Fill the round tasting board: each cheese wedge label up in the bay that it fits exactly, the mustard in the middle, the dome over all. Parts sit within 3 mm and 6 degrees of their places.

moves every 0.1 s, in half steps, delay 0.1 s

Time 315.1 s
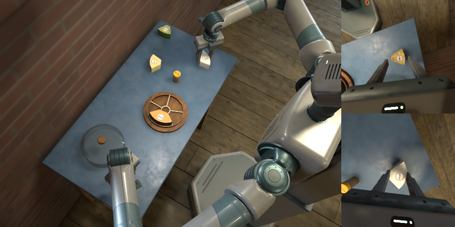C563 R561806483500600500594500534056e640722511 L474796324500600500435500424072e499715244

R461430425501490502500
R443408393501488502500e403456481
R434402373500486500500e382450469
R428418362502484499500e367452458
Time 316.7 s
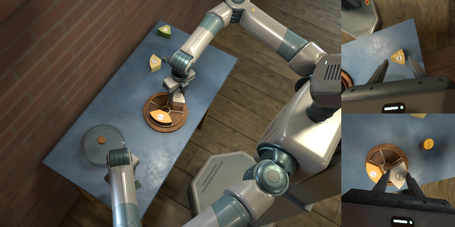C563 R524789416501600500582499558056e579713481 L474796324500600500435500424072e499715244

hold
hold
hold
hold
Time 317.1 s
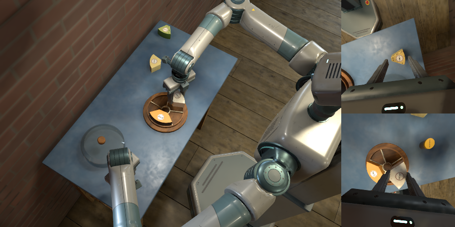C563 R524789416500600500582500558056e578714481 L474796324500600500435500424072e499714244

hold
R505496504
hold
R505498504
hold
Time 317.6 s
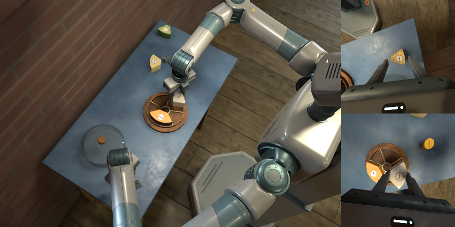C563 R524789416500600500582500558056e579714481 L474796324500600500435500424072e499714244

hold
hold
R502504499
R500512500
R499524498500502500500
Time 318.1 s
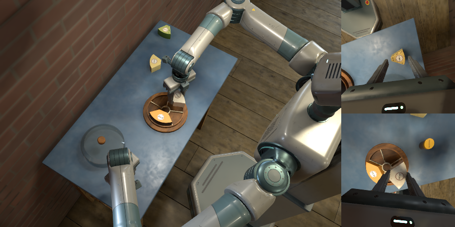C563 R524789416500600500582500558056e579714481 L474796324500600500435500424072e499714244

R499532498
R502538499
R503540500
R503538500
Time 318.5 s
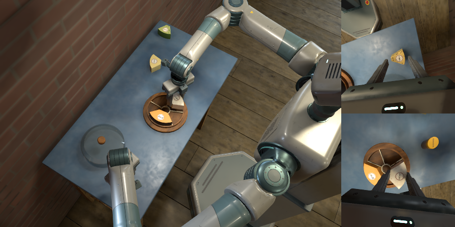C563 R524795416501600500582500557056e578717481 L474796324500600500435500424072e499714244

R503534500
R504526499
R503518500
R503510500
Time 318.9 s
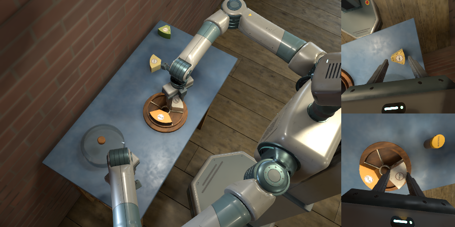C563 R524801416500600500582500557056e578721480 L474796324500600500435500424072e499714244

R503504500
hold
hold
R503500500500502500508
hold
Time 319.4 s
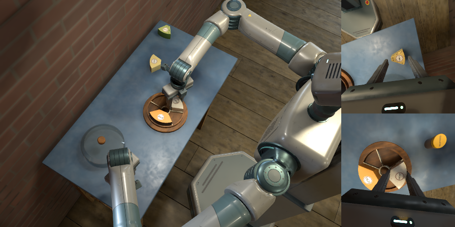C563 R524802416500600500582500557056e578722480 L474796324500600500435500424072e499714244

hold
hold
R503494500 L503502500
R503486500 L504510499
R503468500 L504524499500502500500
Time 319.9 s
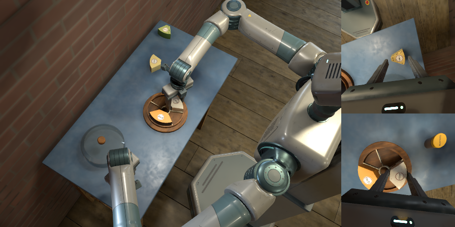C563 R524802416500600500583500556064e578722480 L474796324500600500435500424072e499714244

R503448500 L504534499
R503440508500504500500 L503540500
R501446519500512500500 L503538500
R498464546500530500500 L502532499501500502497
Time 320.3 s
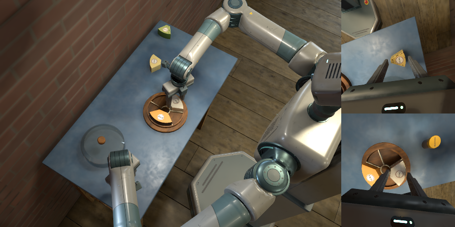C563 R524796416500600500583500556064e578718481 L474801324500600500435500424072e498715245

R495482580497554500500 L503522500
R490492610497576500508 L504514499
R490498630496590501500 L503506500500500500497
R488498641496598501500 L503502500
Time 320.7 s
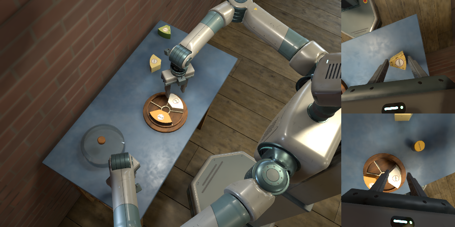C563 R523791427501600499594500534068e584716486 L474806324500600500435500424069e498717245

R489498646496600501500e564502548 L503500500500500500497
R487498647496602501500e559502541 L503500500
R487498647496602501500e556500537 L503500500500500500497
R485498648497602502500
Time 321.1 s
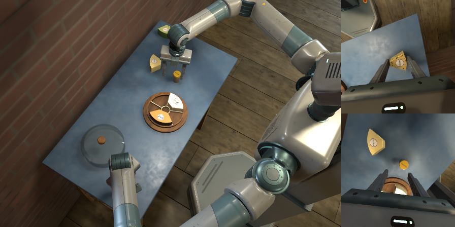C563 R521791450499600496597500477072e595717495 L474806324500600500435500424063e498717245

R485500648498602504500 L503498500500500500497
R485498648498600504500
R485498648498600504500 L503496500500500500497
R486498650499600506500
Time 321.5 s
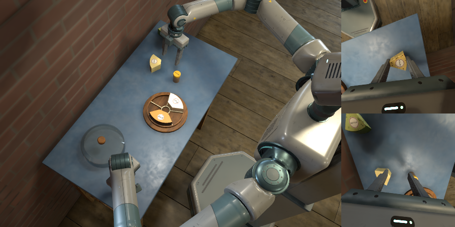C563 R518791475496600495568499427072e603717500 L474807324500600500435500424057e498717245

R486500650501602504500 L503498500500500500497
R486504650501602504500
R486510650501602504500
R486514643502596506500
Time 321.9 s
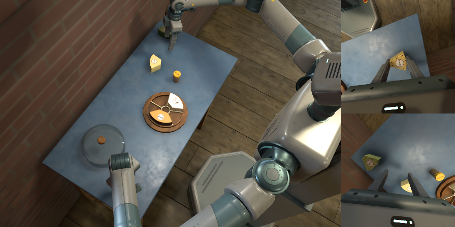C563 R515792500492600498517499401072e606718501 L474807324500600500435500424056e498717245

R490516630503588505500
R492514602505570504500
R496510570504546502500
R497504537504526502500
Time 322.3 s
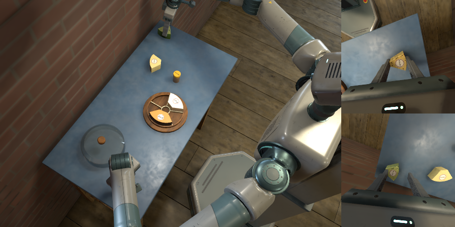C563 R513794520490599502470499405072e603720499 L474807324500600500435500424056e498717245

hold
hold
R503498500
hold
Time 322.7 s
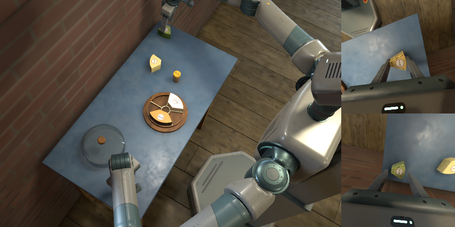C563 R513795527490599506454500411072e602720498 L474807324500600500435500424056e498717245

hold
L505490507500502500500
L508478519500506500500
L516452550500516500500
L526430582501526502500
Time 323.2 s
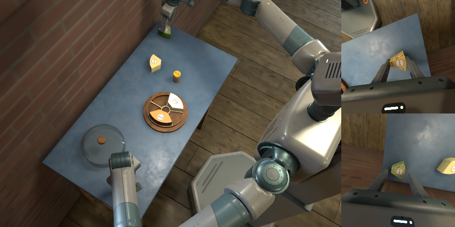C563 R513795527490599506455500411072e602720498 L475805326500600500433501426056e498717246

Re494502495 L536410616500538500500e445466591
L544404638500544500500e436462617
L548416650500548500500e434458635
L550438653500550500500e439468649
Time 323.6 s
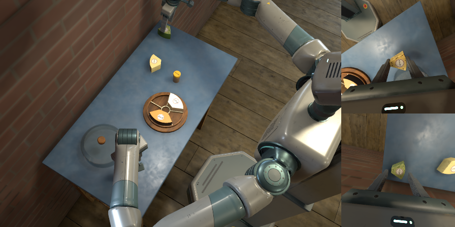C563 R513795527489599506455500411072e602720498 L480791344500600500419500441056e490713257

L550464653500550500500e447478656
L550482653500550500500e456486662
Re489498495 L550494653500550500500
L550500653500548500500
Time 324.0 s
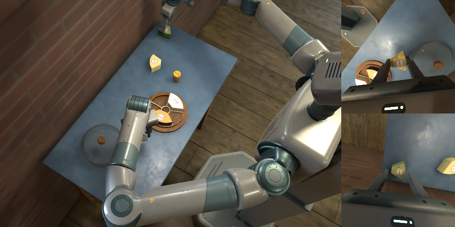C563 R513795527489599506455500411072e602720499 L487785367500600500407500463056e481708282

L549504654503548500500
L549510652503548500500
L546516640503546500500
L540516619500540500500
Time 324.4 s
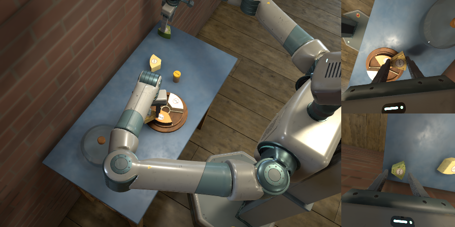C563 R513795527489599506455500411072e602720499 L495786392500600500400500490056e479708309

L529512585500528500500
L518506553503518500500
L509502523503508500500
hold
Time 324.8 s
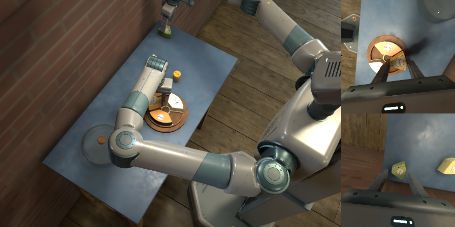C563 R513795527489599506455500411072e602719499 L501789410501600499401501510056e480710327

hold
hold
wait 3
L499498496
hold
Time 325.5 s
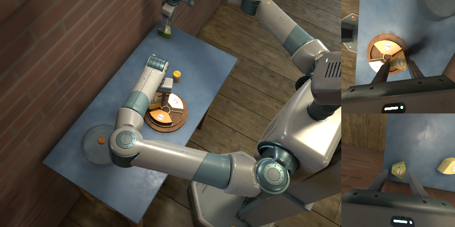C563 R513795527489599506455500411072e602719499 L501789410501600500401501511056e480711328

hold
hold
hold
L502504499
L502512499e501502504
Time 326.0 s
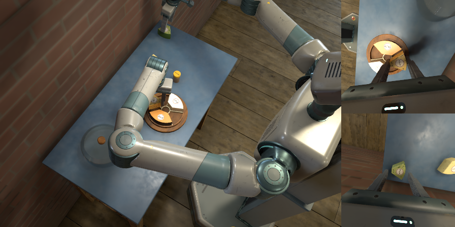C563 R513795527489599506455500411072e602719499 L501789410501600500401500511056e480711328

L503524498
L503532498
L503540498
L502542499
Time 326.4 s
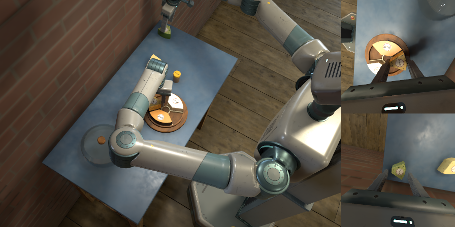C563 R513795527489599506455500411072e602719499 L501793410500600500401500511056e480712328

L502538499
L502532499
L503526498
L500520497
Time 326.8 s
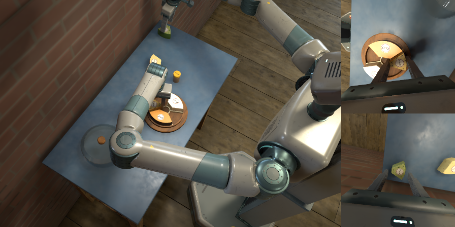C563 R513795527489599506455500411072e602719499 L501799410501600500401501511056e480716329

L500512497
hold
hold
hold
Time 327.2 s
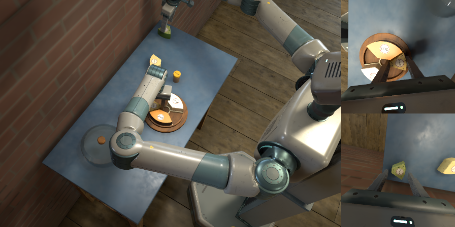C563 R513795527489599506455500411072e602719499 L501802410500600500401500511056e481718329

L502498499500498500508
hold
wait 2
R502500499
R502506499 L500490497
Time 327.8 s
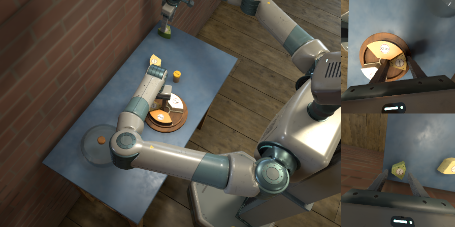C563 R513795527489599506455500411072e602719499 L501802410501600500401501510064e481718329

R500516497500498500500 L500480497
R500530497 L500454497
R500538497 L500432497500502500500
R500542497500498500500 L493410490500508500500
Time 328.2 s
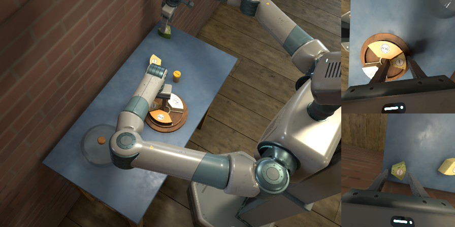C563 R513798527489599506455500410072e602721498 L501800410501600500401501510064e480716329

R500536497498498501497 L480402480500518500500
R500528497 L455404458500538500500
R502518496500500500497 L433414437500558500497
R502510496 L414436417500574500500e493470411
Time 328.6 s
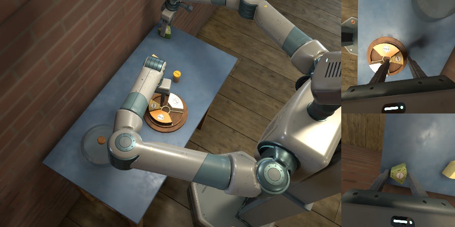C563 R512804527489599505456499410069e601725497 L498785407500600500402500519064e480708324

R500504497500500500497 L402460408498582501497
R500500497501500502500 L397482404498588501500
R502500499501500502497 L394494403498590501496
L394498403500590500500
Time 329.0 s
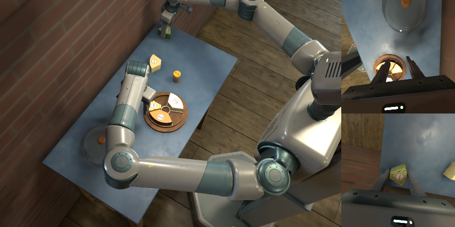C563 R512806527489599505456500410063e600725497 L485777396500600500416500554058e479704308

R502498499500500500497 L395502405500590500500
L397506404498590501500
R503496498500500500497 L398512406498590501500e509510437
L404516411498584501500
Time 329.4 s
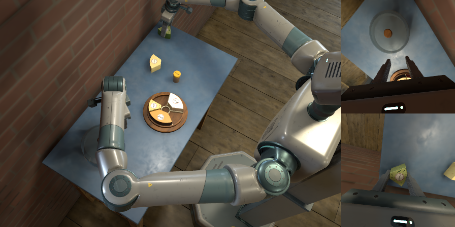C563 R512806527489599505456500410057e600726497 L465777378501600500460500591054e479707294

R503498498500500500497 L418516423500572500500
L442510446501552502500
R502498499 L466506466500532503500
L484502484500516503500
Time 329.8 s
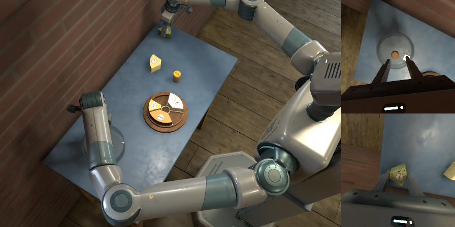C563 R512806527489599505456500410056e601726497 L450780365501600500501500600054e481709285

hold
hold
hold
hold
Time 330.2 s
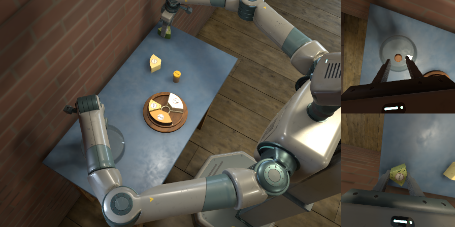C563 R512806527489599505456500410056e600726497 L448780363500600500508500600054e481709284

hold
hold
R503498498 L504496502
hold
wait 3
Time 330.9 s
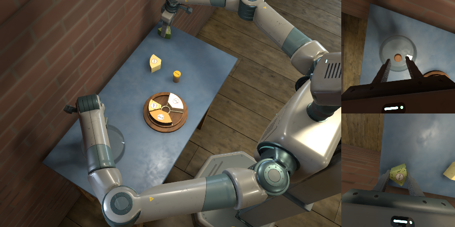C563 R512806527489599505456500410056e601726497 L448780364500600500508500600054e481709284

R504490492500498500500
R505480479500494500500
R507454448500484500500
R511428416500474500500
R514408382500464500500
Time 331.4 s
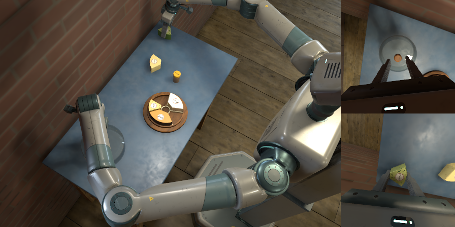C563 R512802522489599505461500408056e602724498 L448780364500600500508500600054e481709284

R516404361500456500500
R517418348500452500500
R516438344499450498500
R518462342497450500500e489478495
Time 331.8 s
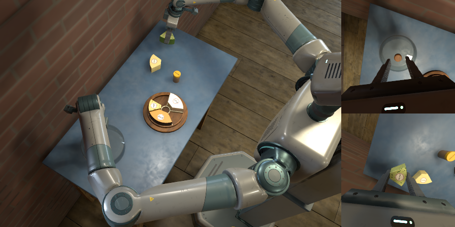C563 R514788500488599503484501401056e608716502 L448780363500600500508500600054e481709284

R518482342497450500500
R519492341497450500500
R519498341499450498500
R519498341499450498500
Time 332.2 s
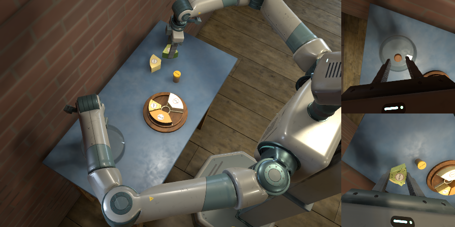C563 R516785477488599500509501400056e607713501 L448780364500600500508500600054e481708284

R518498342499450498500
R518498342497452500500
R518498342497452500500
R519498344497452500500e435502458
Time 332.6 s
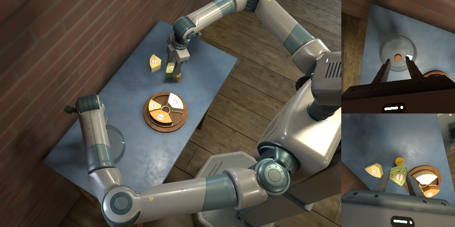C563 R519785448489599496540500408056e600714497 L448780363500600500508500600054e481709284

R519500344500450500500e430502450
R520506346500450500500e424504441
R518512347500450500500e422510435
R518514360497456500500e427510436
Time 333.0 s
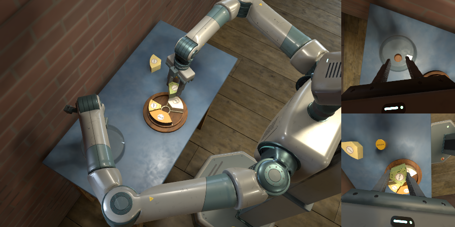C563 R521786422491599493564501423056e588714490 L448780363500600500508500600054e481708284

R518514377497462500500e437512439
R513510412497472500500e455514454
R510506446498482501500
R507502475
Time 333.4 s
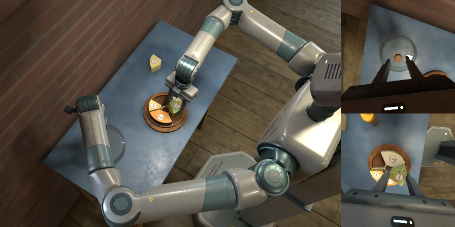C563 R523788403493599491579500438056e577715480 L448780363500600500508500600054e481709285

hold
R503498498
hold
hold
R503506500
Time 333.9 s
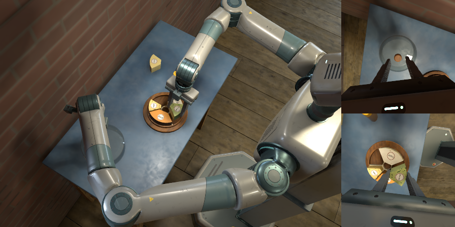C563 R524789401493599490580500440056e576716478 L448780364500600500508500600054e481709285

R501514502502498499500
R501526502
R500532500
R501538502
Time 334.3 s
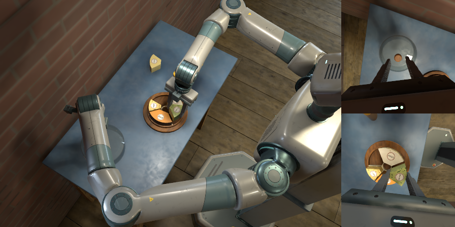C563 R523792401493599491580500441056e575717477 L448780363500600500508500600054e481709285

R503540500
R503540500
R503534500
R503526500
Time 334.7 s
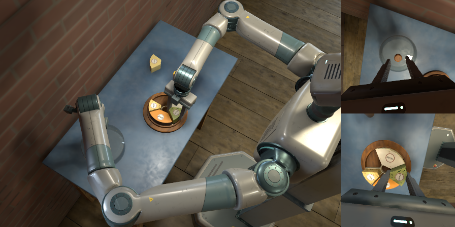C563 R523799401494599491580500441056e575721477 L448780363500600500508500600054e481709285

R503518500
R504510499
R503504500
hold
